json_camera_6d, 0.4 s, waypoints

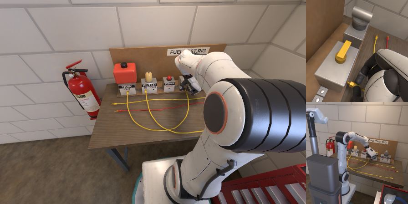R 233 -82 764, -21 47 86, 98 10 19, 0, tips 23 53 155, 26 78 157, 9 64 89, -14 62 79, -32 60 72. Base. Camera 1408, 0 -68 -73
{"arm": {"position": [0.233, -0.082, 0.764], "rotation": [-0.007, -0.879, 0.477, 0.977, 0.095, 0.190], "gripper": 0.000, "thumb": [0.023, 0.053, 0.155], "index": [0.026, 0.078, 0.157], "middle": [0.009, 0.064, 0.089], "ring": [-0.014, 0.062, 0.079], "little": [-0.032, 0.060, 0.072]}, "base": [0.000, 0.000, 0.000]}

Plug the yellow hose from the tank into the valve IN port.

{"arm": {"position": [0.234, -0.084, 0.768], "rotation": [-0.007, -0.880, 0.475, 0.977, 0.095, 0.191], "gripper": 0.000, "thumb": [0.027, 0.070, 0.146], "index": [0.030, 0.061, 0.146], "middle": [0.009, 0.064, 0.088], "ring": [-0.015, 0.062, 0.078], "little": [-0.032, 0.061, 0.070]}, "base": [0.000, -0.001, 0.000]}
